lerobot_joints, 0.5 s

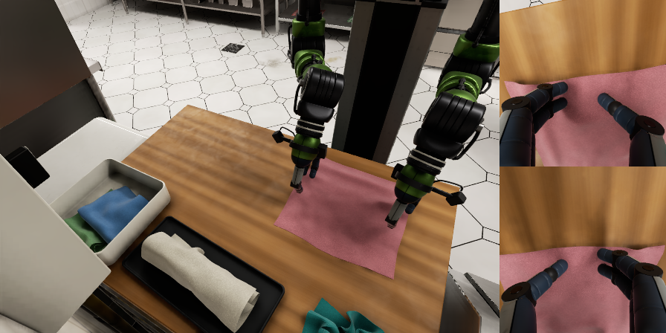R joints -26 2 108 -16 -75 -154, 488 -50 29, -3 1 -100, -100 0 3, 39, tips 0 -29 146, 12 27 147, -12 27 147. L joints -5 -3 114 6 -73 171, 492 176 30, -3 2 -100, 97 -25 -3, 39, tips 0 29 145, 12 -28 147, -12 -28 147. Torso joints 686. Base. Camera 961 110 600, -57 -39 -72, -49 87 -7
{"right_j1.pos": -26.4, "right_j2.pos": 1.6, "right_j3.pos": 108.3, "right_j4.pos": -16.4, "right_j5.pos": -75.2, "right_j6.pos": -154.1, "right_grip.pos": 31, "right_thumb_x.pos": 0.0, "right_thumb_y.pos": -28.7, "right_thumb_z.pos": 145.6, "right_index_x.pos": 11.5, "right_index_y.pos": 27.3, "right_index_z.pos": 146.8, "right_middle_x.pos": -11.5, "right_middle_y.pos": 27.2, "right_middle_z.pos": 147.0, "left_j1.pos": -5.2, "left_j2.pos": -3.3, "left_j3.pos": 113.9, "left_j4.pos": 5.6, "left_j5.pos": -72.8, "left_j6.pos": 170.6, "left_grip.pos": 31, "left_thumb_x.pos": 0.0, "left_thumb_y.pos": 28.8, "left_thumb_z.pos": 145.4, "left_index_x.pos": 11.5, "left_index_y.pos": -27.7, "left_index_z.pos": 146.6, "left_middle_x.pos": -11.5, "left_middle_y.pos": -27.6, "left_middle_z.pos": 146.5, "t1.pos": 685.9, "forward.pos": 0.0, "left.pos": 0.0, "turn_left.pos": 0.0}

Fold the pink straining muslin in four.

{"right_j1.pos": -26.5, "right_j2.pos": 1.1, "right_j3.pos": 106.4, "right_j4.pos": -16.6, "right_j5.pos": -72.9, "right_j6.pos": -153.3, "right_grip.pos": 31, "right_thumb_x.pos": 0.0, "right_thumb_y.pos": -28.5, "right_thumb_z.pos": 145.6, "right_index_x.pos": 11.5, "right_index_y.pos": 27.4, "right_index_z.pos": 146.7, "right_middle_x.pos": -11.5, "right_middle_y.pos": 26.5, "right_middle_z.pos": 147.0, "left_j1.pos": -5.3, "left_j2.pos": -3.9, "left_j3.pos": 112.0, "left_j4.pos": 5.7, "left_j5.pos": -70.2, "left_j6.pos": 170.4, "left_grip.pos": 32, "left_thumb_x.pos": 0.0, "left_thumb_y.pos": 28.3, "left_thumb_z.pos": 145.3, "left_index_x.pos": 11.5, "left_index_y.pos": -27.6, "left_index_z.pos": 146.5, "left_middle_x.pos": -11.5, "left_middle_y.pos": -27.3, "left_middle_z.pos": 146.4, "t1.pos": 686.0, "forward.pos": 0.0, "left.pos": 0.1, "turn_left.pos": 0.0}
